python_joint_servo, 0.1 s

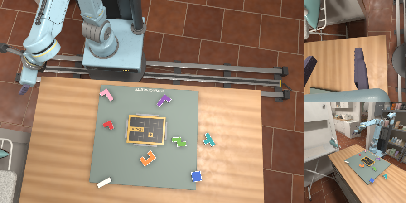R joints 20 -12 10 111 -59 75 -112, 384 -155 231, 22 -62 -75, -97 -13 -18, 72. Torso joints 323. Base. Camera 633 323 1028, -22 -2 -98, -8 100 -1
arm.servo_j([0.350, -0.206, 0.181, 1.935, -1.025, 1.303, -1.952])
arm.gripper.move(0.072)
torso.move(0.323)
base.move(0.000, 0.000, 0.000)

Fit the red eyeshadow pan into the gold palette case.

arm.servo_j([0.346, -0.202, 0.193, 1.940, -1.034, 1.307, -1.939])
